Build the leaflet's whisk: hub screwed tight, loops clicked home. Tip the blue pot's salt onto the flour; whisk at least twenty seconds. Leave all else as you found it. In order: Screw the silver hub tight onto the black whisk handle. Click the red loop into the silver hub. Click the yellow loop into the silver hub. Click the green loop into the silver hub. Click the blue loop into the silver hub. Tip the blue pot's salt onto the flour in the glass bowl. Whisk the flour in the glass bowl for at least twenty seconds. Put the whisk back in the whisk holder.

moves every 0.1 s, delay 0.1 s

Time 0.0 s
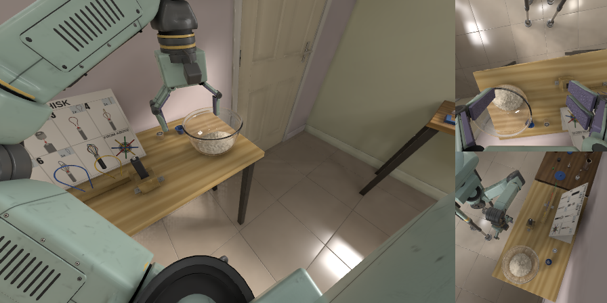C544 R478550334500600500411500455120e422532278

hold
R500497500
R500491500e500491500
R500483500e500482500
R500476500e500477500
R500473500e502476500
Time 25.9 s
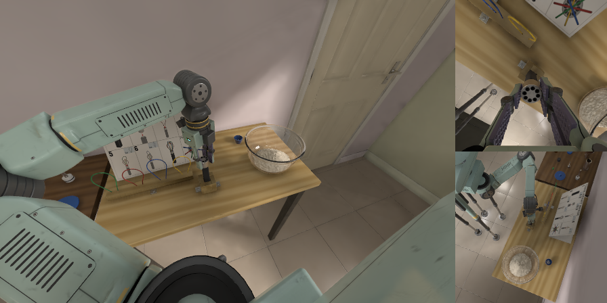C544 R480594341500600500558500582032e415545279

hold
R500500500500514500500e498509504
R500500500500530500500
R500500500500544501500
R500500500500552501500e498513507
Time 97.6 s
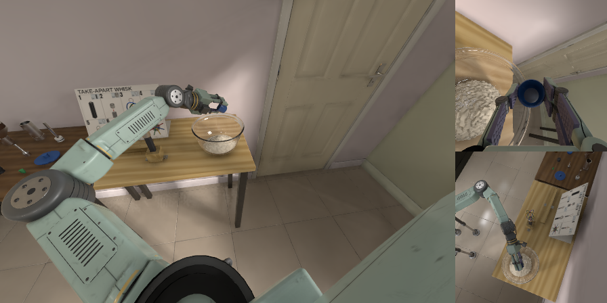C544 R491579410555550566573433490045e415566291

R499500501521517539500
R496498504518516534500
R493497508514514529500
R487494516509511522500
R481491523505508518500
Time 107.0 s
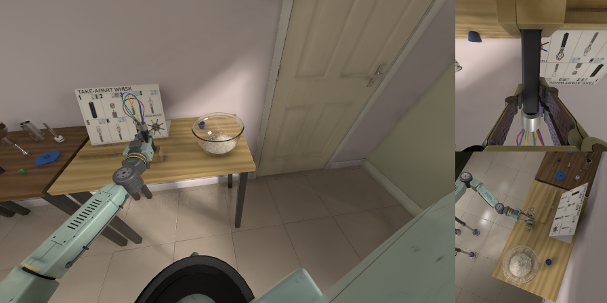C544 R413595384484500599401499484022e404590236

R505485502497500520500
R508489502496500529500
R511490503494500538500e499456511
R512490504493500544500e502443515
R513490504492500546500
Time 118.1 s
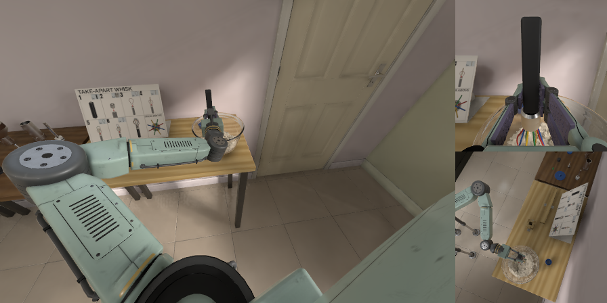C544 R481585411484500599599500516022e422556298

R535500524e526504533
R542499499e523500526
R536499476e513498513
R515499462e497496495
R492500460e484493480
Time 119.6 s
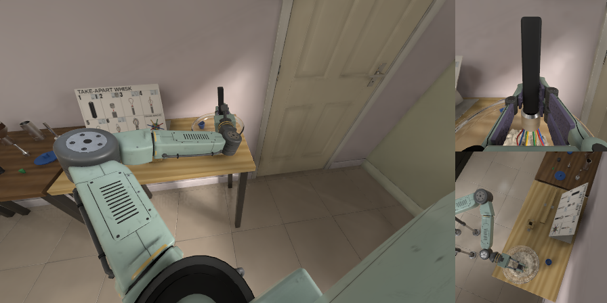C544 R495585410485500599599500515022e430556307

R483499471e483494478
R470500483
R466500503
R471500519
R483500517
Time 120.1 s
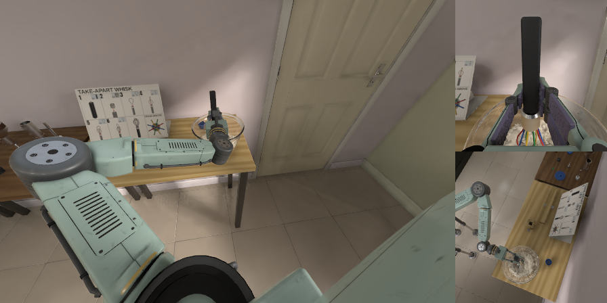C544 R483585406485500599599500515022e422554297

R494500506
hold
hold
R501500503
R507499515
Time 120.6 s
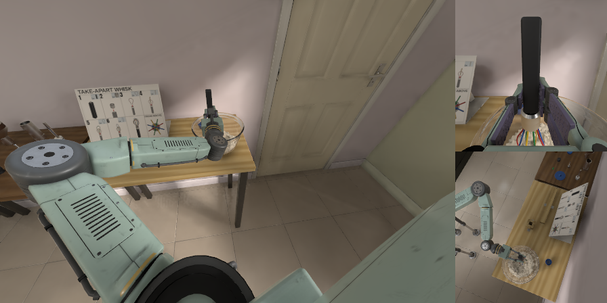C544 R481585408485500599599500515022e422555297

R515499525
R527500519
R534500504e521501524
R529499484e513497513
R517499470e502495500
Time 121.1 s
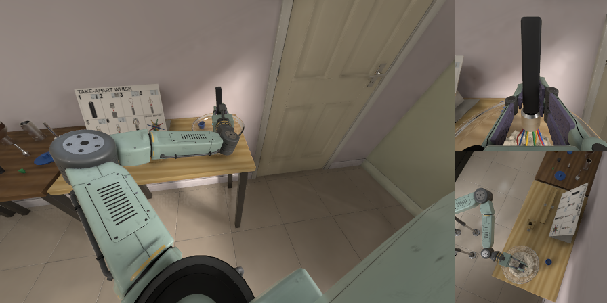C544 R494585412484500599599500516022e430556307

R496500466
R478500474
R467500492
R466500511
R479500527
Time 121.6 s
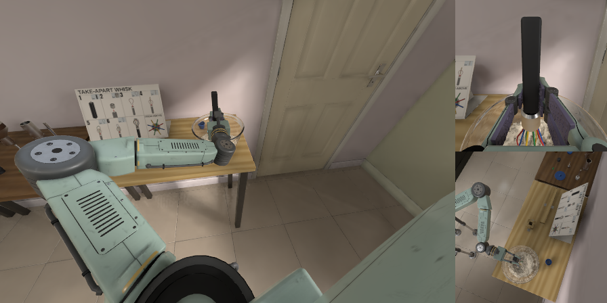C544 R484585404485500599599500515022e422554297

R496499536
R519499530e520502526
R534500517
R537499493
R530499474
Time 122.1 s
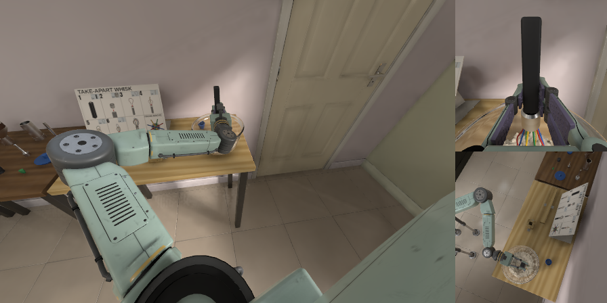C544 R492585414484500599599500516022e430556307

R510499463
R487500464
R467500478e476491468
R459500498
R467500521
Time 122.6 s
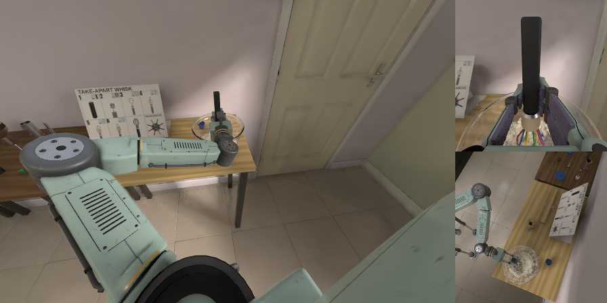C543 R485585402485500599599500515022e422553297

R483500537
R507500540
R528500530
R541499507
R541499484e519498519
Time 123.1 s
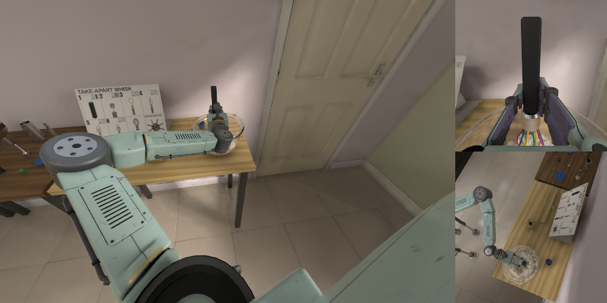C544 R491585416484500599599500516022e429557307

R522499465e505494502
R501499458
R476500467
R461500485
R460500509
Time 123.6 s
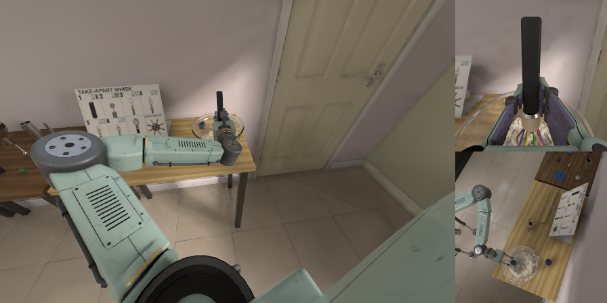C544 R488585401485500599599500515022e423554299

R471500529
R493500539e511502515
R516500537
R535499520
R540500498
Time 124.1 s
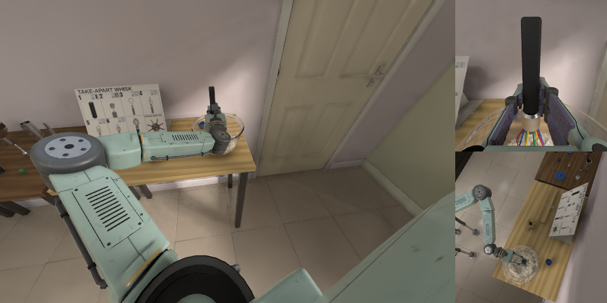C544 R488585416484500599599500516022e428555305

R530499476
R513499464
R491499465
R472500475e478492471
R464500497e481492473
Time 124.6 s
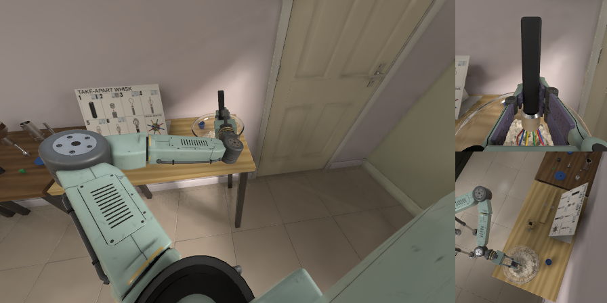C544 R490585402485500599599500515022e425554301

R468500516
R484500530
R502500535
R522499525
R533499509
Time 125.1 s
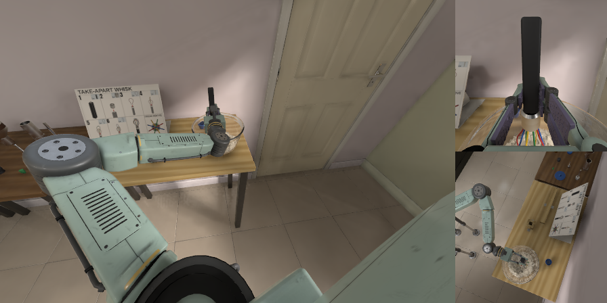C544 R485585414485500599599500515022e426555303

R533499489
R524500477
R512499481
hold
hold
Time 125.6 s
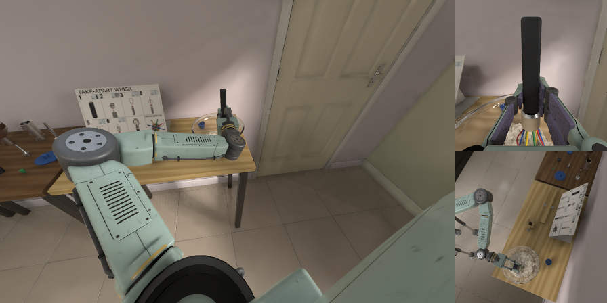C544 R496585408485500599599500515022e430556307

hold
R499500497
R491500487e492494489
R481500478e483492478
R470499486e480493473
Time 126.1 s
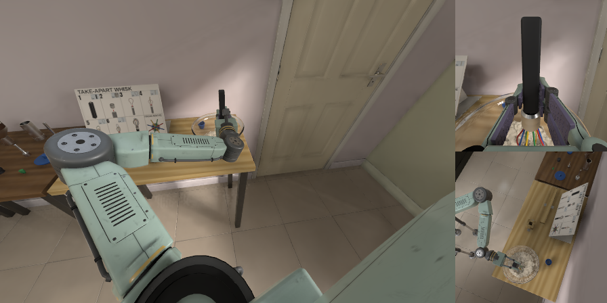C544 R492585403485500599599500515022e426554303

R467499503
R474500522
R490500533
R511500532
R528500522
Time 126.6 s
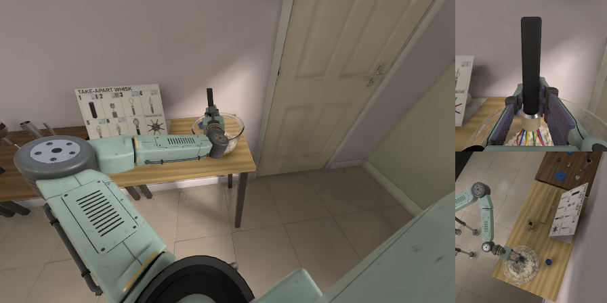C544 R484585413485500599599500515022e425555302

R535499501
R533499483e514497514
R516499468
R496499463
R475500473
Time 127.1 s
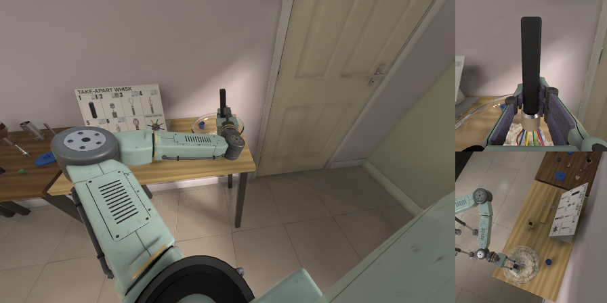C544 R494585404485500599599500515022e428554305

R463500490
R464500514
R475500531e498500497
R499499538
R521499534
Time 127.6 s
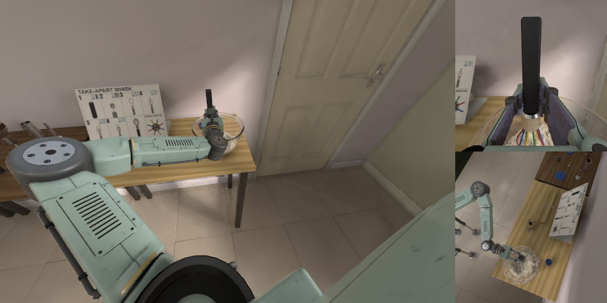C544 R482585412485500599599500515022e424554299

R537499516
R542500494
R530499471
R510499459e495493492
R484500463e482490476
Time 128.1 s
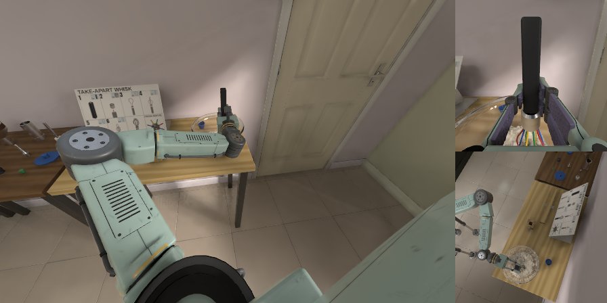C544 R496585406485500599599500515022e430554307

R465500476
R458500501
R464500523
R485500538
R507500541
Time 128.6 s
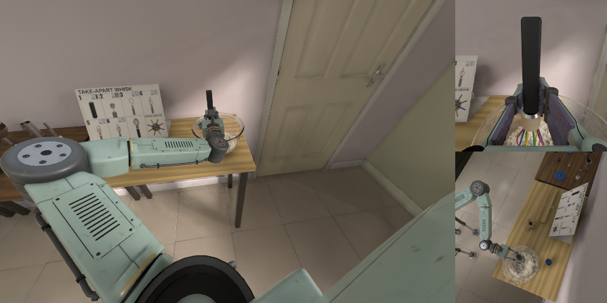C544 R481585409485500599599500515022e422554298

R530499528
R542500507e525501529
R537499482e516497516
R523499465e503495501
R498499462e487494484
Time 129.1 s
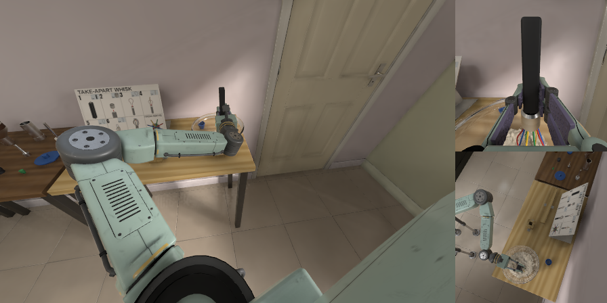C544 R496585409485500599599500515022e430554308

R477499469e478493472
R463500489e477495470
R462500509e483498477
R476500528e496502496
R494500537e509505514
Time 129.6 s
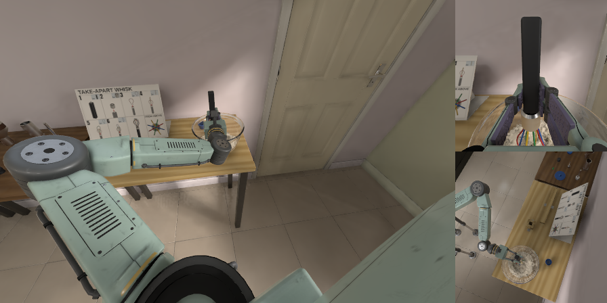C544 R482585407485500599599500515022e422553297

R517500531
R532499517
R535499495
R529499478
R510500467
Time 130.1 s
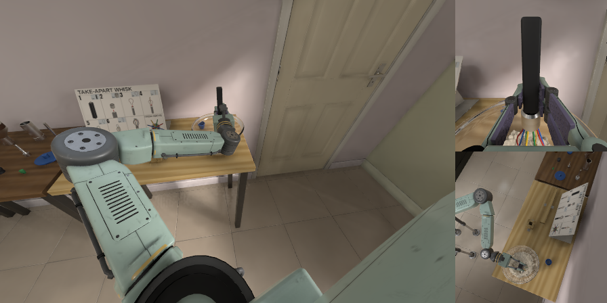C544 R494585411485500599599500515022e430555308

R490499467
R473499481e481492474
R466499497e482493474
R471500516e490498486
R481500527e499503500
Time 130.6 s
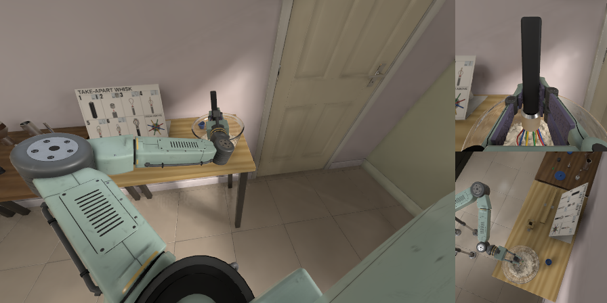C543 R483585405485500599599500515022e423553298

R492500521e503502505
hold
hold
hold
R502500502
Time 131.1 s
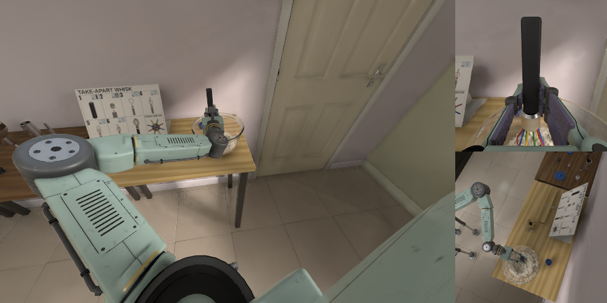C544 R481585410485500599599500515022e423553299

R512500511
R524499518
R533500508
R532500490
R520499473
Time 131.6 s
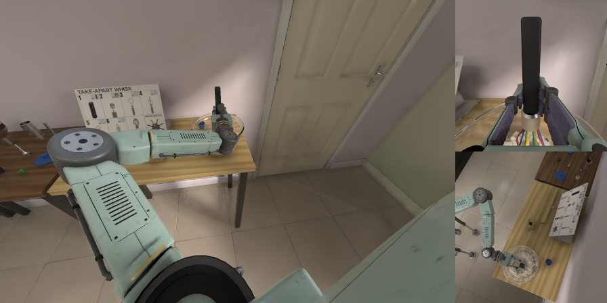C544 R493585413485500599599500515022e430555307

R503499465
R482499470e484491477
R468499484
R465500506
R471500524
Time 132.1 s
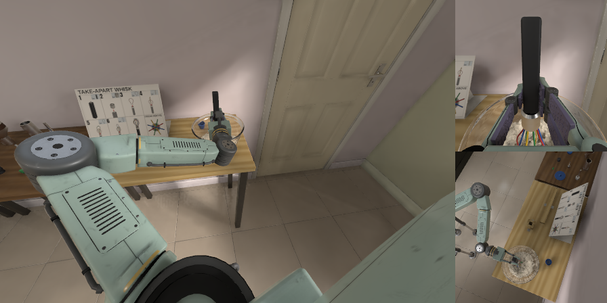C543 R485585403485500599599500515022e423552298

R490500536
R513500535
R532500521
R540500501e523500525
R534499478
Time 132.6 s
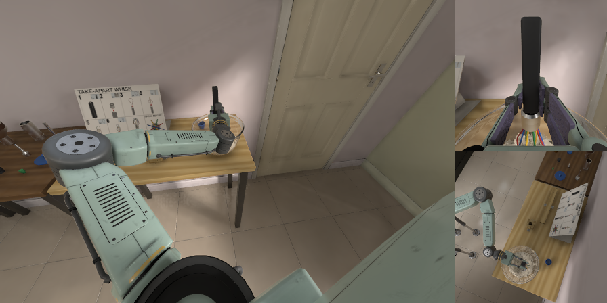C544 R492585415484500599599500516022e430555307

R518499463
R492499462
R472499471
R460500493
R460500515e484498478
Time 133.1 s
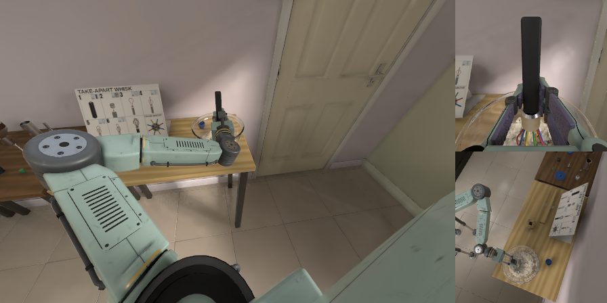C543 R487584401485500599599500515022e423552298

R476500534
R500499541
R524500533
R540500516e527503532
R541499490e520498521
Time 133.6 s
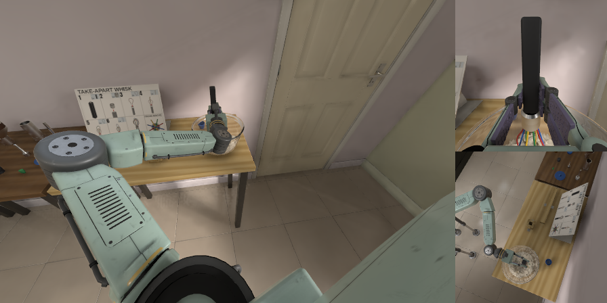C544 R489585416484500599599500516022e429555306

R530499470e508496507
R506499460
R483499462
R465500479
R459500501
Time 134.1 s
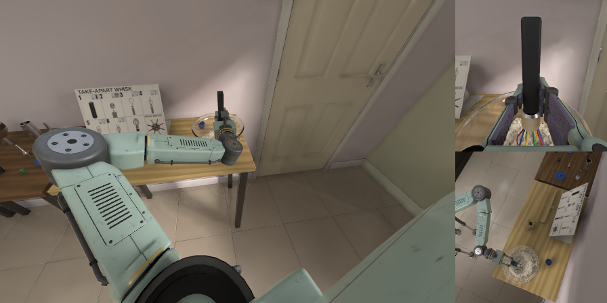C543 R489585401485500599599500515022e425552300

R468500524
R487500537e506502509
R511500536
R529499524
R537499503
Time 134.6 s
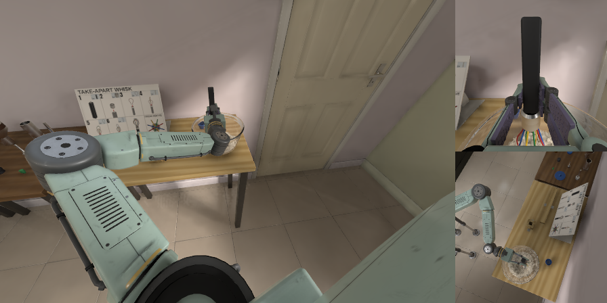C544 R486585416485500599599500515022e428554304

R535499483
R518500468
R498500464
R477499474e482491475
R466499490
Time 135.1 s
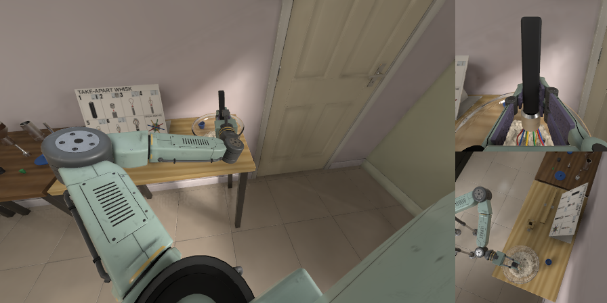C544 R491585403485500599599500515022e426552302

R467500510
R478500526
R498500533
R516500529
R528499512
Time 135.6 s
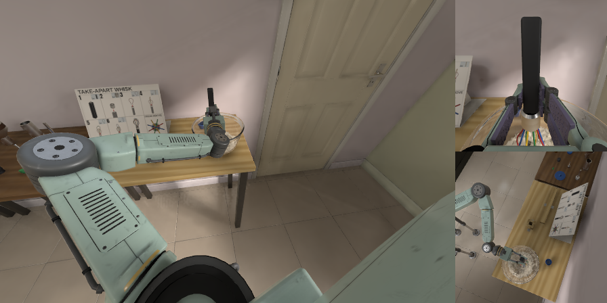C544 R485585414485500599599500515022e426554303

R529499493e514498515
R517499481e505495503
R503500478
R496500485
hold
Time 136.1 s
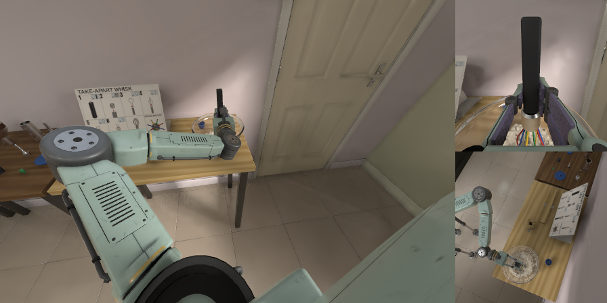C544 R492585407485500599599500515022e428553304

hold
hold
hold
hold
hold
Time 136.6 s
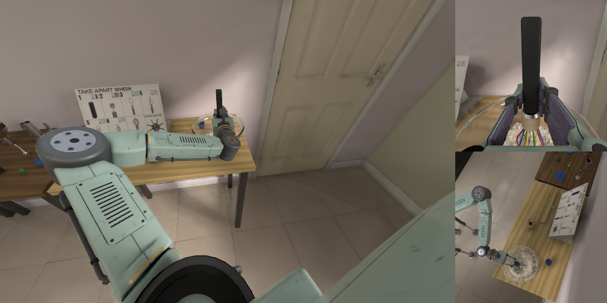C544 R492585407485500599599500515022e428553304

hold
hold
hold
hold
hold
